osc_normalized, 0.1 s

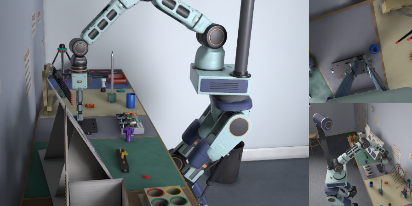R 583 183 779, 0 0 -100, 16 -99 0, 19. Base. Camera 346 1745 1322, -4 -95 -30, -100 3 4

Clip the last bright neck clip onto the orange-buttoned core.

[0.000, 0.000, 0.022, 0.000, 0.000, 0.000, 0.86, 0.000, 0.000, 0.000]
